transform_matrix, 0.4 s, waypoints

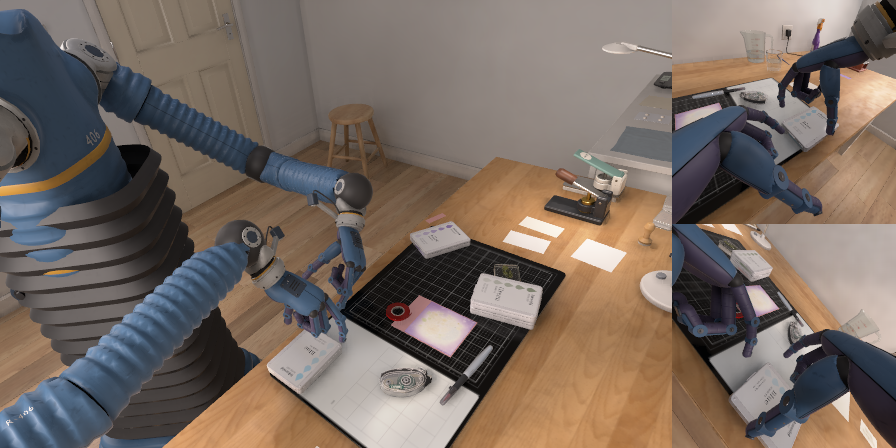R 543 -327 71, 2 8 -100, 87 -49 -2, 74, tips 15 -20 141, 15 103 142, 7 34 80, -9 31 71. L 559 -225 70, -65 -28 -70, -49 87 10, 74, tips 15 20 141, 15 -103 142, 6 -34 81, -9 -32 70. Camera 638 -938 731, -3 82 -57, 99 -5 -12
right matrix: 0.493 0.870 0.024 0.543 0.866 -0.493 0.082 -0.327 0.084 -0.019 -0.996 0.071; gripper: 0.074; thumb: 0.015 -0.020 0.141; index: 0.015 0.103 0.142; middle: 0.007 0.034 0.080; ring: -0.009 0.031 0.071
left matrix: -0.579 -0.487 -0.654 0.559 -0.408 0.868 -0.284 -0.225 0.706 0.102 -0.701 0.070; gripper: 0.074; thumb: 0.015 0.020 0.141; index: 0.015 -0.103 0.142; middle: 0.006 -0.034 0.081; ring: -0.009 -0.032 0.070

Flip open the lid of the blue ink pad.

right matrix: 0.512 0.859 0.028 0.542 0.855 -0.512 0.081 -0.324 0.084 -0.018 -0.996 0.053; ring: -0.008 0.031 0.071
left matrix: -0.583 -0.451 -0.675 0.556 -0.368 0.888 -0.275 -0.230 0.724 0.088 -0.684 0.046; ring: -0.009 -0.031 0.071
